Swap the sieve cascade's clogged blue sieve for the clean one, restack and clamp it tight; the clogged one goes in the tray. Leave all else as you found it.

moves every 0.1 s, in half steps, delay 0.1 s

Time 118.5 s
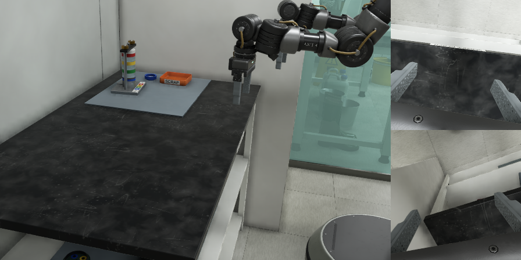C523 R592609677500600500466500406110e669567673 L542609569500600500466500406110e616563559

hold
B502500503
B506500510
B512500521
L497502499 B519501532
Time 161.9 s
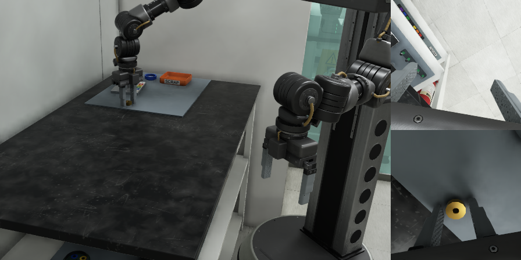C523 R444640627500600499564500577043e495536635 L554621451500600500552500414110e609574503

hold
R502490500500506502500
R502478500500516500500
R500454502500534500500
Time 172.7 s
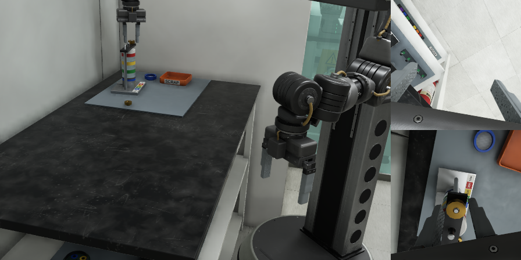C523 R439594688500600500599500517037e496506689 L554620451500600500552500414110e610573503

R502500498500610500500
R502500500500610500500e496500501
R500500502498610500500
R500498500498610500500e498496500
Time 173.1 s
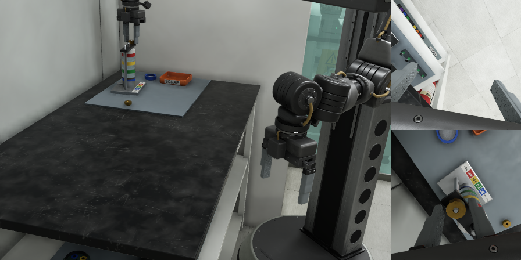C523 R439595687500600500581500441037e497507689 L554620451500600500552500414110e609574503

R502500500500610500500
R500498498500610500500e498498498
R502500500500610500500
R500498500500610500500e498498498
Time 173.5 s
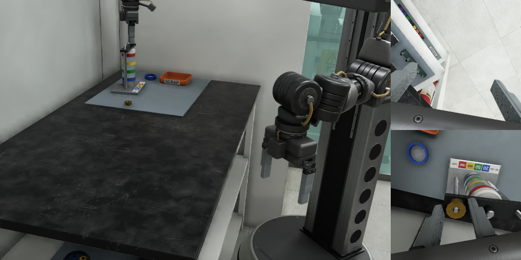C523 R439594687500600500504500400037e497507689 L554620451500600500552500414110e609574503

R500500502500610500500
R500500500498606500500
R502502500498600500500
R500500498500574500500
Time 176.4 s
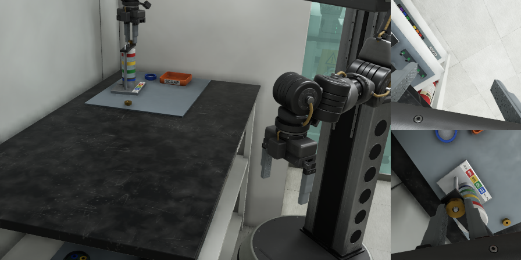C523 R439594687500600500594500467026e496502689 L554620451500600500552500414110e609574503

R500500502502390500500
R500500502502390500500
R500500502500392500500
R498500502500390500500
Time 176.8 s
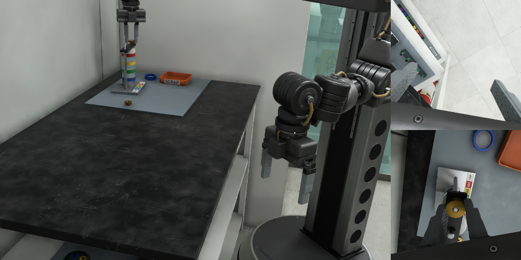C523 R439594687500600500593500536026e495500689 L554620451500600500552500414110e609574503

R498500502500390502500
R498500502500390502500
R498500502500390502500
R498500500500390502500
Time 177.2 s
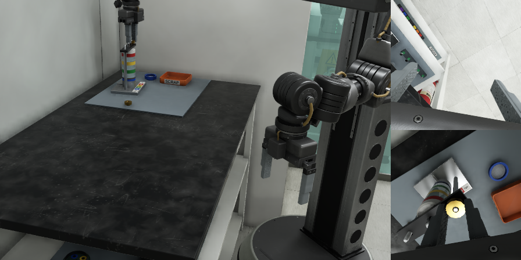C523 R439594687500600500530500595026e495497688 L554620451500600500552500414110e609574503

R498500500500390500500e500498498
R498500500500390500500
R498500500500390500500e500502498
R498500500500392500500
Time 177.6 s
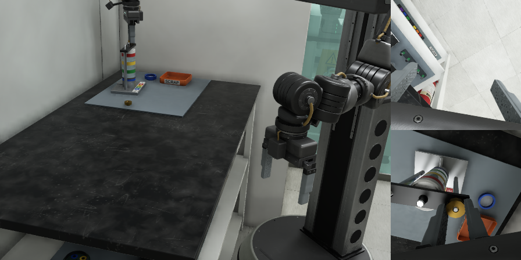C523 R439594688500600500462500592026e495497688 L554620451500600500552500414110e609575503

R498500500500390500500e500504498
R498500498500390500500
R498500498500390500500e500502500
R500500498500396500500 Le502494500
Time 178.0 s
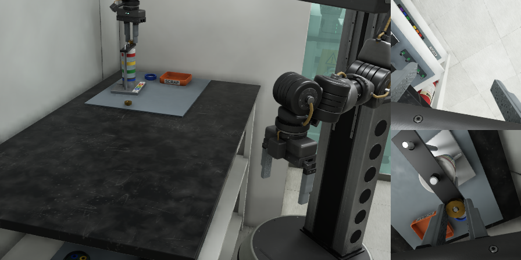C523 R439594688500600500407500538026e495497688 L554620451500600500552500414110e609575503

R500500498500408500500
R500500498500444500500
R500500498500478500500
hold
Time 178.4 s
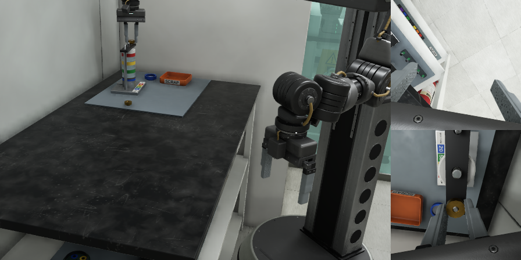C523 R439594688500600500401500485026e494495687 L554620451500600500552500414110e609574503

hold
R500500498500500500511
hold
hold
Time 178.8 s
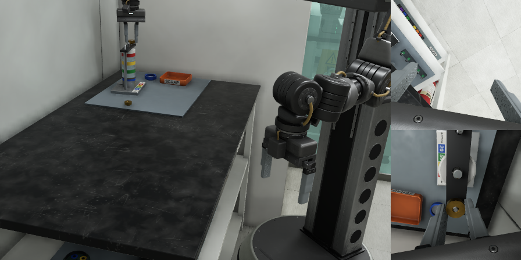C523 R439594687500600500401500484037e494495687 L554620451500600500552500414110e609574503

R502500500500502500500
R502500502500506500500
R500498502500524500500
R500498502500550500500
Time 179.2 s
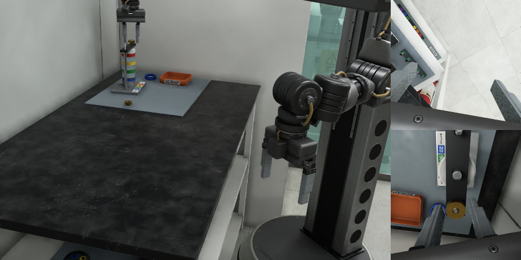C523 R439594687500600500400500492037e494495687 L554620451500600500552500414110e609574503

R500500500500578500500
R500500500500598500500
R500500500500606500500
R500500500500610500500
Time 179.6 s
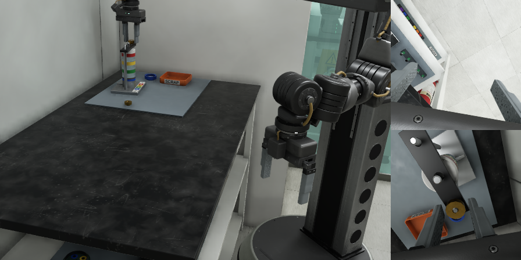C523 R439594687500600500411500545037e495497688 L554620451500600500552500414110e609574503

R500500500500612500500
R500500500500610500500
R502500500500610502500
R502500500500610500500
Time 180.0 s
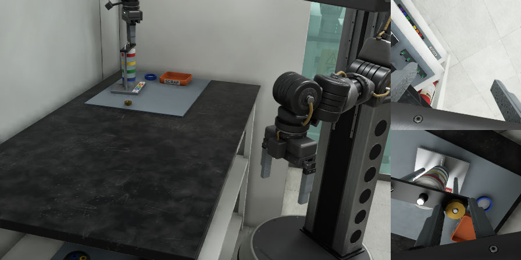C523 R439594687500600500481500598037e496501689 L554620451500600500552500414110e609574503

R500498500500610500500
R500498498500608500500
R502500500500608500500
R500500500500608500500
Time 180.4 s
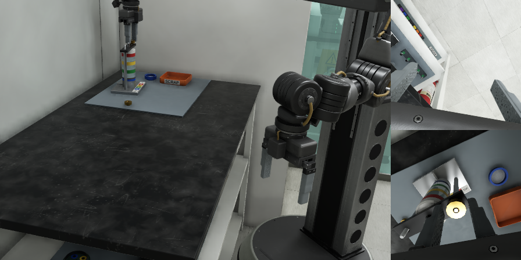C523 R439594687500600500548500588037e496503689 L554620451500600500552500414110e609574503

R500500500500610500500
R500500500500610500500
R500500500500610500500
R500500500500608500500
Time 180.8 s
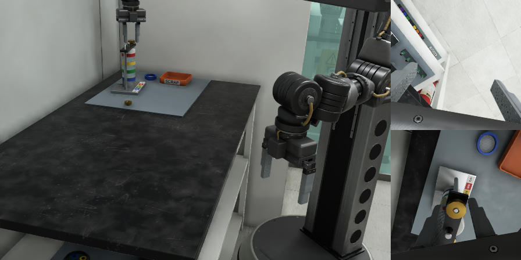C523 R439594688500600500596500526037e496505689 L554620451500600500552500414110e609574503

R502500500500610500500e498504500
R502498500500610500500
R500498500500610500500e502496500
R500500500500610500500
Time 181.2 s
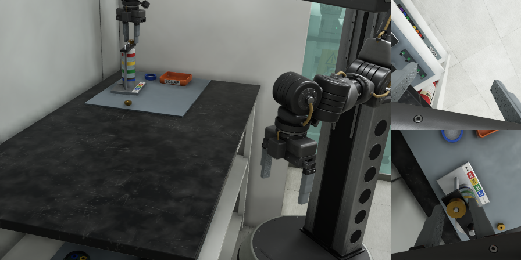C523 R439594687500600500586500450037e496507689 L554620451500600500552500414110e609574503

R500500500498610500500e498498500
R502500500498612500500
R502500500500612500500e500498502
R500500500500610500500
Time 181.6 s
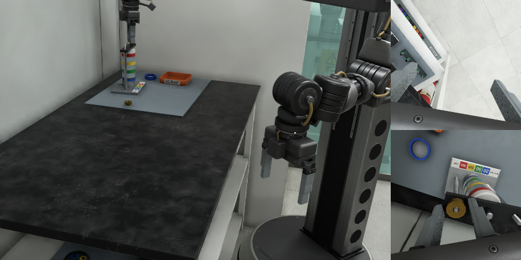C523 R439594687500600500523500403037e497507689 L554620451500600500552500414110e609574503

R500498500500608500500e498498498
R500500500500608500500
R500500500500604500500
R502500500500592500500
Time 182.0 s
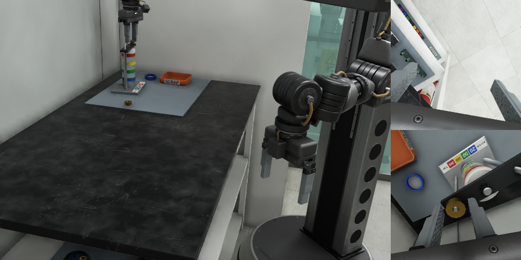C523 R439594688500600500440500420037e496507688 L554620451500600500552500414110e609574503

R500498500500556500500
R500500500500522500500
hold
hold
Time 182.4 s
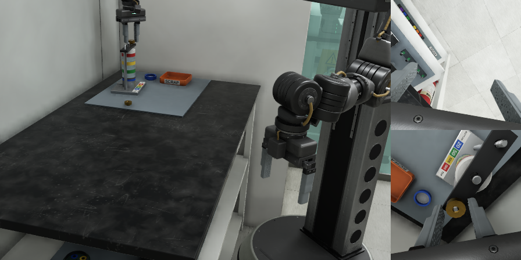C523 R439594688500600500422500438037e496508688 L554620451500600500552500414110e609574503

hold
R502498500500498500492
hold
hold
R500500500500500500492
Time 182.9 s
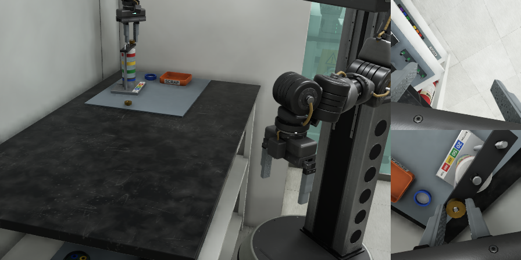C523 R439594688500600500422500437029e497508688 L554620451500600500552500414110e609574503

hold
hold
R500500500500488500500
R500500500500464500492
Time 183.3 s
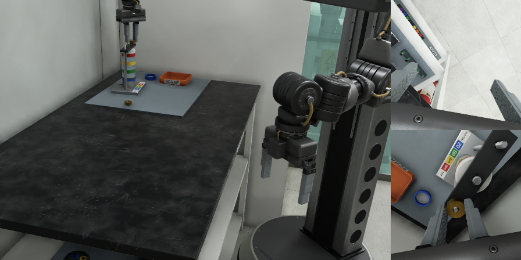C523 R439594687500600500422500437026e497508688 L554620451500600500552500414110e609574503

R500500500500436500500
R500500500500410500500
R500500500500396500500
R500500500500390500500
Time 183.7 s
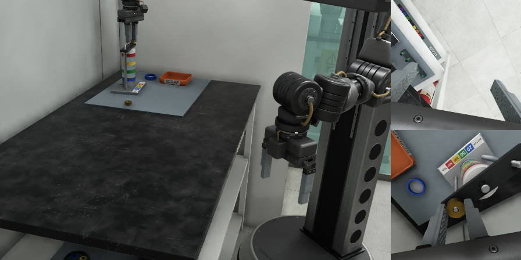C523 R439594687500600500455500411026e496507688 L554620451500600500552500414110e609574503

R500500500500390500500e498484502
R500500500500390500500
R500500500500390500500
R500500500500392500500
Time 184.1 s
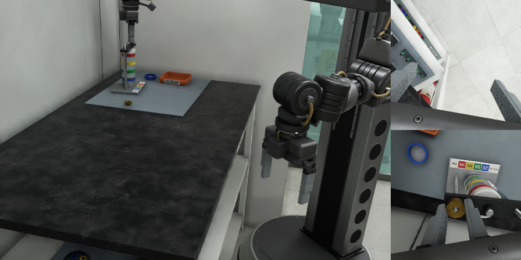C523 R439594687500600500542500409026e496504689 L554620451500600500552500414110e609574503

R500500500500390500500
R500500500500388500500
R500500502500390500500
R500500502500392500500
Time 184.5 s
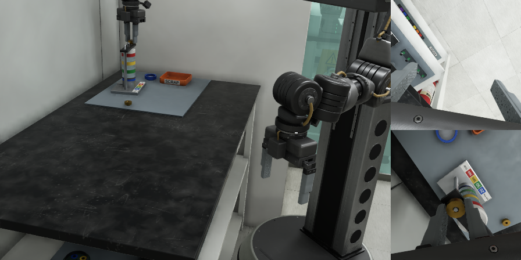C523 R439594687500600500591500458026e496503689 L554620451500600500552500414110e609574503

R500500502500390500500
R500498500500390500500e498480498
R500498500500390500500
R500498500500390500500
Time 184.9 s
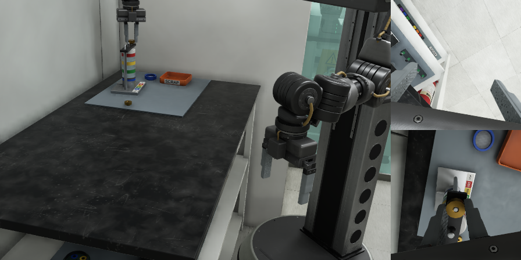C523 R439594687500600500594500535026e495500689 L554620451500600500552500414110e609574503

R500498500500390502500
R498498500500390502500
R498498500500390502500
R498498500500390502500e500498502
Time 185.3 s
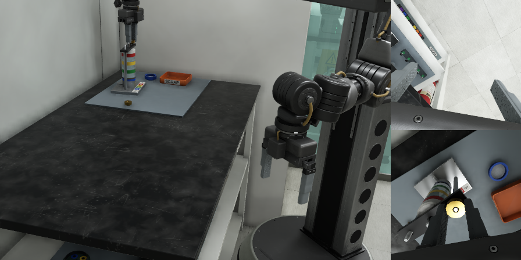C523 R439594687500600500540500592026e495497688 L554620451500600500552500414110e609574503

R498498500500390502500
R498496500500390500500e500500500
R500496500500390500500
R500496500500392502500e502498502
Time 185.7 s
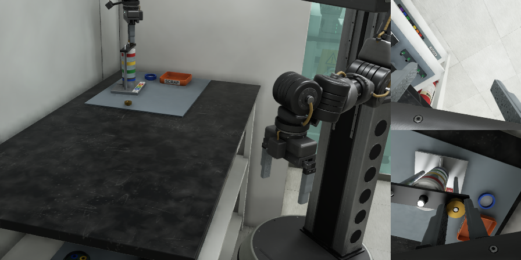C523 R439594687500600500461500592026e495496688 L554620451500600500552500414110e609574503

R500496500500390502500 Le502492498
R500496500500390500500
R500496500500392500500
R500496498500400500500
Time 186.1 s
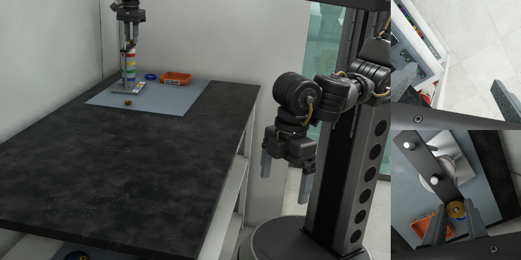C523 R439594688500600500407500537026e495496688 L554621452500600500552500414110e609574503

R500496498500424500500
R500496500500464500500
R500496500500490500500
hold
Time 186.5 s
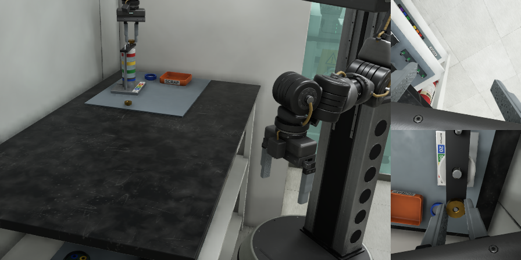C523 R439594688500600500401500485026e495494688 L554620452500600500552500414110e609574503

hold
R500496500500500500511
hold
hold
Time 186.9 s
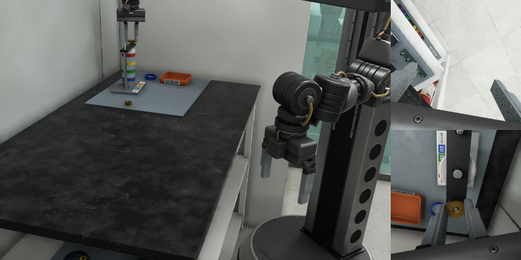C523 R439594688500600500401500484037e495494688 L554620451500600500552500414110e609574503

hold
R502500500500514500500
R502500500500538500500
R500500500500564500500
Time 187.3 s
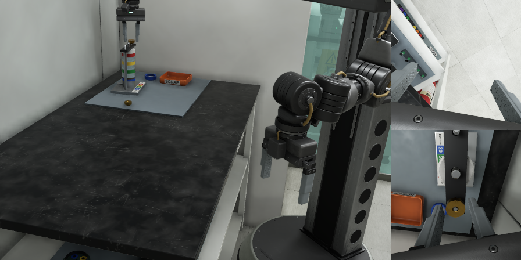C523 R439593687500600500400500497037e495494688 L554620451500600500552500414110e609574503

R500500500500590500500
R502500500500604500500
R500500500500608500500
R500500500500610500500
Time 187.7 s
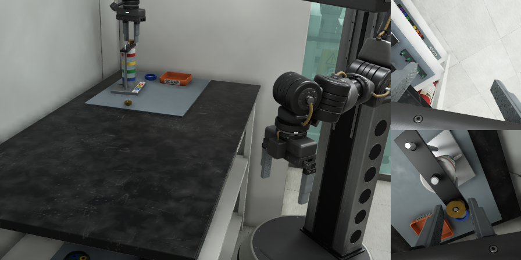C523 R439593687500600500422500563037e495497689 L554620451500600500552500414110e609574503

R500500502500610500500
R502500502500610500500
R502500500500610500500
R500500500500608500500
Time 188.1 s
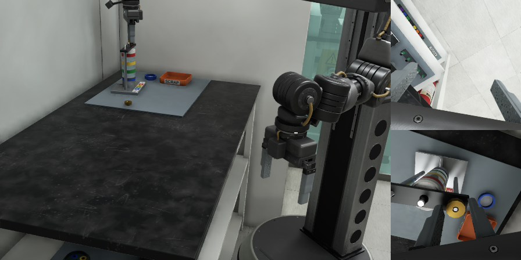C523 R439594688500600500490500600037e496500689 L554620451500600500552500414110e609574503

R500500500500610500500
R500500500500608500500
R500500500500610500500
R502500500500610500500
